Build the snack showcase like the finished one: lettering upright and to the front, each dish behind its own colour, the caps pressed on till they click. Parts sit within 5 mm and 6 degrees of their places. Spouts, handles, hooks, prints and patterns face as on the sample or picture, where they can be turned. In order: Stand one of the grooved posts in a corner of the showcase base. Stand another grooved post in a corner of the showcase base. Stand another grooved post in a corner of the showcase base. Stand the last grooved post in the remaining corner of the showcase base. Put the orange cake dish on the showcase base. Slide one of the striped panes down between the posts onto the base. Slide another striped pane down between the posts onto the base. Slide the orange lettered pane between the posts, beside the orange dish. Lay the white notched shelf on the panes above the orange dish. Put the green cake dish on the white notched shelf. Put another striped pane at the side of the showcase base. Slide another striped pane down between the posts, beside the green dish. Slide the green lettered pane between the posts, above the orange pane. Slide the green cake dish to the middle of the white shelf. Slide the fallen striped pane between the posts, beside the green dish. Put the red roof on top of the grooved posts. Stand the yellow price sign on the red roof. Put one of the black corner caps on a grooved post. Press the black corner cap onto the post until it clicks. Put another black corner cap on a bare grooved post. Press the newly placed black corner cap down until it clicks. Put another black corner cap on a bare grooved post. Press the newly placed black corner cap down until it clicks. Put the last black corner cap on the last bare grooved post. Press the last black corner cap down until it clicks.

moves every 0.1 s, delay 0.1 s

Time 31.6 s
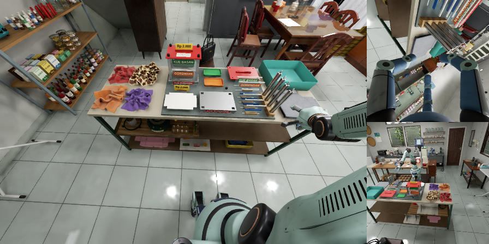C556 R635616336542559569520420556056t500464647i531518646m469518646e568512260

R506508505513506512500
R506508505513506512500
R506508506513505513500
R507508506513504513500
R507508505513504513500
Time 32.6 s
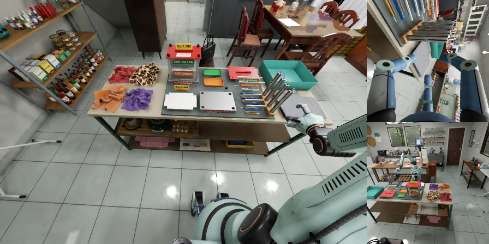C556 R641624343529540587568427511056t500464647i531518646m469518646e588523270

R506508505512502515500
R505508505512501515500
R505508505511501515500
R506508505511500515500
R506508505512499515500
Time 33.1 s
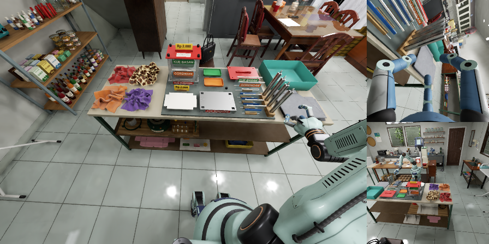C556 R644628346521528594586449496056t500464647i531518646m469518646e599532274

R506508504511499515500
R506508505511499515500
R505508505511498515500
R505508505511497515500
R506507505511497515500
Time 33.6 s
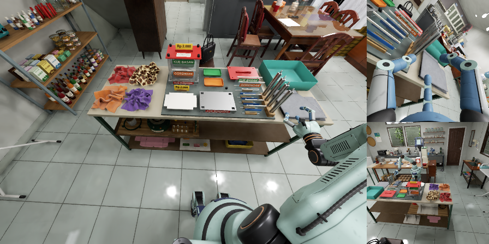C556 R647632350511512599598481491056t500464647i531518646m469518646e609544277

R505507504511496515500
R503506504510496513500
R502505506507497509500
R502506509504499505500
R502508514
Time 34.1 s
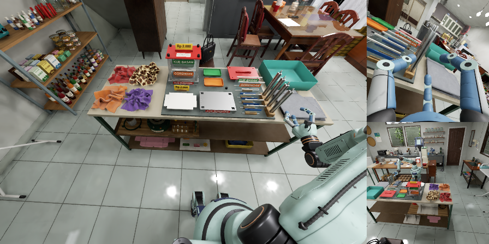C556 R649635353505500600600500495056t500464647i531518646m469518646e616555280

R502508515
R501505508500500500500
R501501502
hold
hold
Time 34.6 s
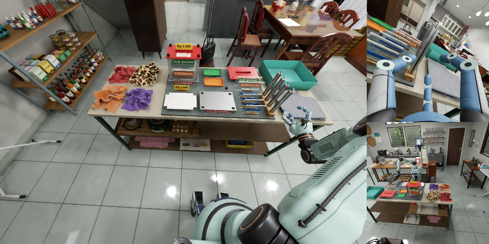C556 R650637357505500600600500495056t500464647i531518646m469518646e616558282

R500502503
R500503506
R500503506
R500502504
hold
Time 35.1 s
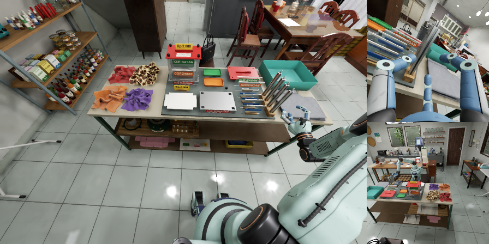C556 R650638359505500600600500495056t500464647i531518646m469518646e616559283

hold
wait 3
R500502508
R499503517
R498505526
R499506530
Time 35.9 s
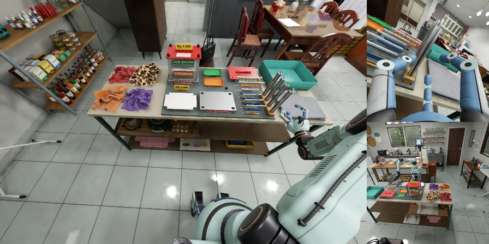C556 R649639364505500600600500495056t500464647i531518646m469518646e614561287

R499505528
R500503524500500500500
R500502519
R500501515
R500500508
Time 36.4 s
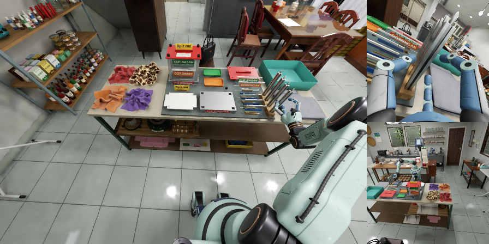C556 R649641377505500600600500495056t500464647i531518646m469518646e612566292

hold
hold
Rt500506500i495497500m505497500
Rt500512500i490494500m510494500
Rt500512500i490494500m510494500
Rt500513500i490494500m510494500
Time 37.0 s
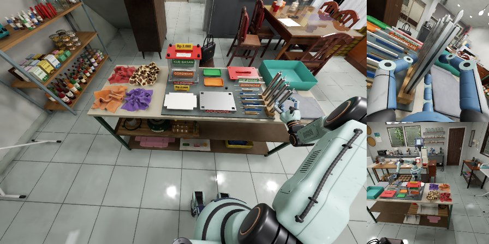C556 R649641379505500600600500495042t500472647i526515647m474515647e612566292

Rt500512500i490494500m510494500
Rt500506500i491495500m509495500
Rt500503498i497498498m502498498
Rt500506496i495496496m505496496
Rt500508495i494495495m506495495
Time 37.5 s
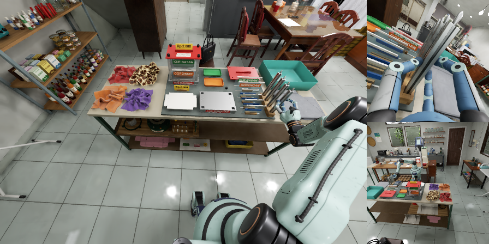C556 R649641379505500600600500495024t500479647i516511646m484511646e612566292

hold
Rt500510496i494494497m507494497
hold
hold
R500492500
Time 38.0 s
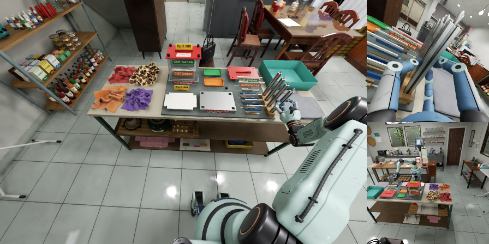C556 R649641379505500600600500495019t500479647i513510644m488510644e612566292

R500484500
R500475500
R500468500
R496459502499499499500
R491453504498499499500
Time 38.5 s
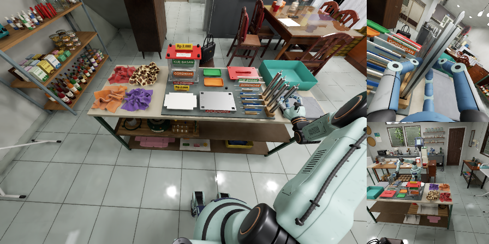C556 R649629379505500600600500495019t500479647i512510644m489510644e607554289

R482454507498499498500
R472459511498499498500
R461469516498499498500
R454480518497499498500
R452493519
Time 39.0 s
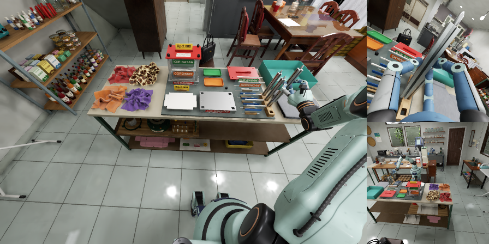C556 R632608385503505600600495497019t500479647i512510644m489510644e591536286

R451500519498499499500
R450505519498499498500
R450505519498499498500
R449507520
R450507519499499499500
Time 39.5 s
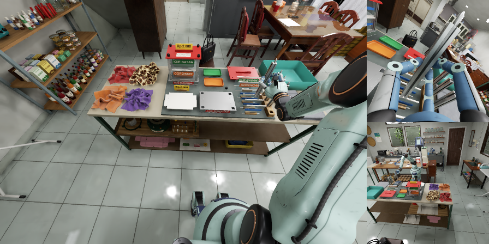C556 R604610396503508600600493498018t500479647i512510644m489510644e577534291

R450507519498499498500
R450507519498499498500
R449507519498499499500
R449507519498499499500
R450507519498500499500
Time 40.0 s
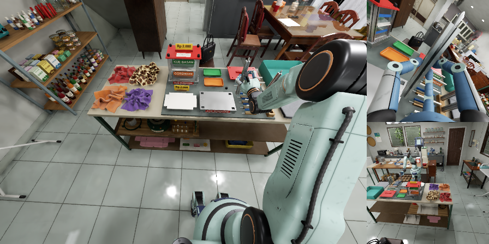C556 R577614406501512599599490500018t500479647i512510644m489510644e564535297

R450506519498500499500
R450506518498499498500
R450506518
R450507519499499499500
R451508518498499499500
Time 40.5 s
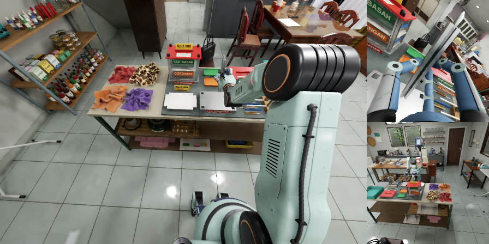C556 R549617417501514599599487501018t500479647i512510644m489510644e550540303

R455510516498499499500
R461511514499499499500
R472513510499500499500
R483512506499500499500
R491510503
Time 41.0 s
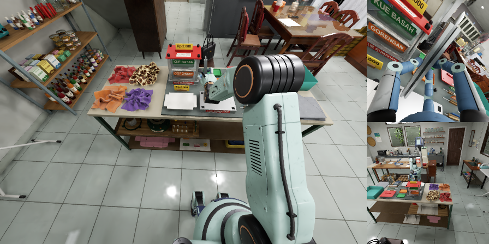C556 R532623423501517599599485502018t500479647i512510644m489510644e541547307

R496507501
R499505501
R500503500499500500500
hold
R500500500
